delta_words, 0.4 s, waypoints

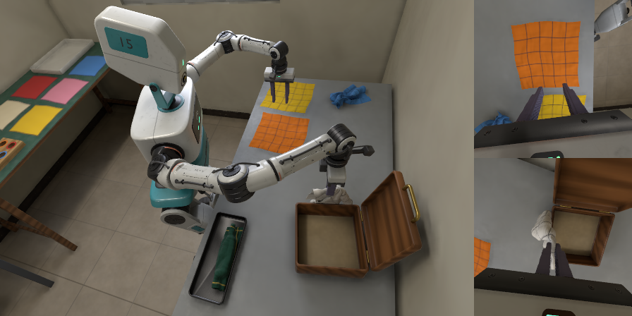R 193 845 505, 0 100 0, -14 0 -99, 11. L 78 904 1060, 0 100 0, -96 0 27, 51. Base. Camera 1052, -11 77 62, 99 15 0

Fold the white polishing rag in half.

R left 1 down 3 near 5 tipaway 0 close 5 L right 0 B500500500
